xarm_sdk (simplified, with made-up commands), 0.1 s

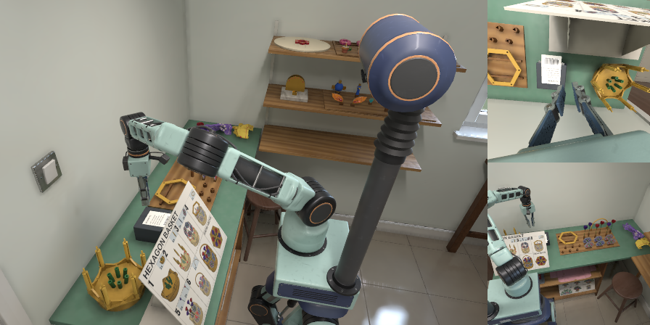R 568 -82 243, 0 0 -100, -35 94 0, 20. Base. Camera 141 705 970, 10 -83 -55, -99 -15 6
arm.set_servo_cartesian([568.1, -81.9, 242.9, 179.7, 0.0, -159.6])
arm.set_gripper_position(121)
base.move(0.0, 0.0, 0.0)

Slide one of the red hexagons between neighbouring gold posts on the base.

arm.set_servo_cartesian([550.5, -141.8, 231.2, 179.7, -0.1, -149.8])
base.move(0.0, 0.1, 0.0)
